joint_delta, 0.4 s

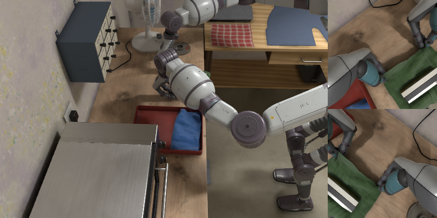R joints 101 43 -81 80 82 -76 28, 793 -228 852, -51 5 -86, 85 18 -49, 0, tips 20 49 153, 31 62 155, 6 59 154. L joints 91 19 -64 76 63 -89 43, 788 -27 854, -52 -5 -85, -85 16 51, 0, tips 20 -47 153, 31 -61 155, 7 -60 154. Torso joints 436. Base. Camera 700 984 1855, 9 -67 -74, -100 -9 -4

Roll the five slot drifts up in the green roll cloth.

R501483501468502495484501t504523491i498484493m500495497 L505492501477500504486500t503477491i498515493m500507496 B500500500
